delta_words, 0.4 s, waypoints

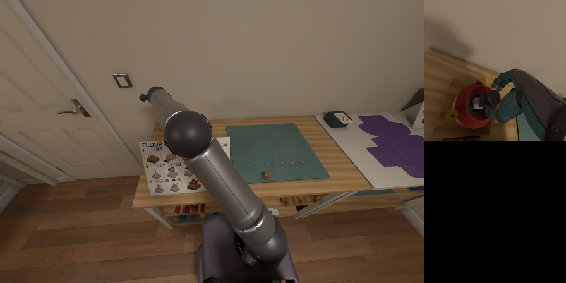R -200 521 611, 0 100 -2, 26 2 96, 45, tips 15 17 124, 24 77 125, 6 77 125, -10 41 61, -22 40 56. Base. Camera 759, 0 76 65, 100 0 0

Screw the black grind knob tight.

R near 1 ccw 54 close 1t500501500i500499500m500500500r500499504l501499503 B500500500
